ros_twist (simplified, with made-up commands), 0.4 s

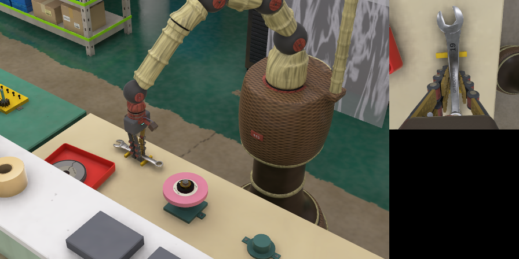R 628 -233 24, 1 0 -100, -100 -8 -1, 18. Camera 1714 1014 1431, -59 -52 -62, -67 74 0

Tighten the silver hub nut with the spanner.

twist: {linear: {x: -0.024, y: 0.051, z: 0.120}, angular: {x: 0.00, y: 0.00, z: 0.79}}
gripper: {position: 0.000}
